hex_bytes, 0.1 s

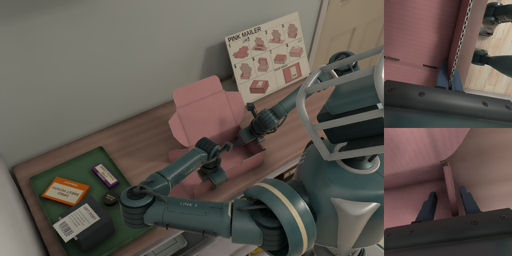R 189 987 1002, -27 87 41, 84 0 54, 46. L 74 1001 806, 15 98 16, 53 5 -85, 3. Base. Camera 1021, 0 68 74, 100 0 0

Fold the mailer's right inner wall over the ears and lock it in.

7F8812801805809801A03800800800800800800FFA800800800
